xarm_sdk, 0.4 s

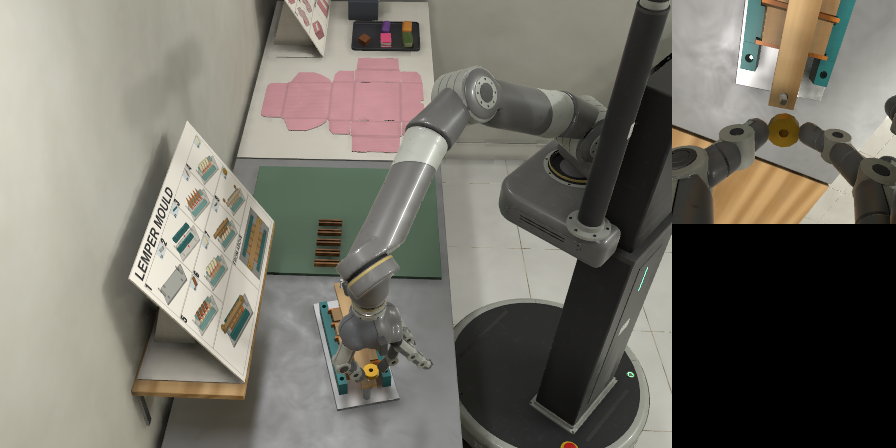R 74 681 131, -2 -4 -100, -42 -91 4, 25, tips 0 -25 176, 30 95 177, 0 23 178, -30 102 174. Base. Camera -472 1307 1269, 52 -52 -68, -72 -70 -2
arm.set_servo_cartesian([74.0, 680.6, 131.4, 177.8, 0.0, -24.7])
arm.set_gripper_position(140)
arm.move_thumb(0.0, -25.4, 176.0)
arm.move_index(30.3, 94.6, 176.6)
arm.move_middle(0.0, 22.9, 178.0)
arm.move_ring(-30.3, 102.3, 173.8)
base.move(0.0, 0.0, 0.0)

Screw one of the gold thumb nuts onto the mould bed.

arm.set_servo_cartesian([81.0, 677.4, 129.2, 177.8, 0.0, -24.7])
arm.set_gripper_position(56)
arm.move_thumb(0.0, -19.1, 174.3)
arm.move_index(30.3, 94.5, 176.7)
arm.move_middle(0.0, 13.5, 175.2)
arm.move_ring(-30.3, 107.3, 170.4)
base.move(0.1, 0.1, 0.0)
